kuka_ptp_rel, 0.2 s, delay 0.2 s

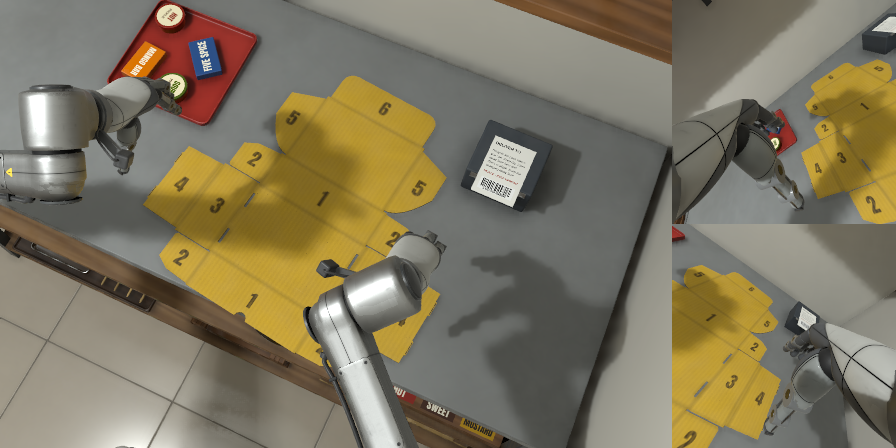R joints 43 64 -39 109 50 -79 55, 674 -368 151, -9 1 -100, 99 -13 -9, 104, tips 9 -10 133, 25 112 135, 6 113 135, -11 113 131. L joints 67 33 -50 104 43 -97 66, 699 57 237, -3 1 -100, -100 5 3, 104, tips 9 10 133, 25 -112 135, 7 -113 135, -11 -113 131. Torso joints 749. Base. Camera 327 -431 1253, 33 16 -93, 42 -91 -1

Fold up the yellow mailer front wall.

R: PTP_REL {A1 -0.66, A2 -1.39, A3 -0.80, A4 -1.85, A5 -1.55, A6 1.53, A7 -0.33}
L: PTP_REL {A1 -1.41, A2 -1.76, A3 -1.50, A4 -5.71, A5 -0.77, A6 5.44, A7 -3.64}
